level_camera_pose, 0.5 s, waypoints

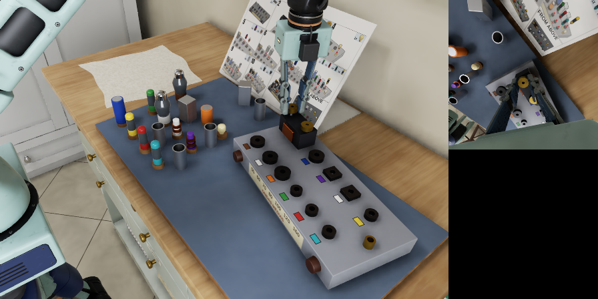R 153 460 685, 0 100 0, 98 0 18, 24. Base. Camera 600, 0 66 75, 100 0 0
R538615421500600500598500518024 B500500500

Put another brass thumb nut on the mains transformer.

R538617421500600500598500518000
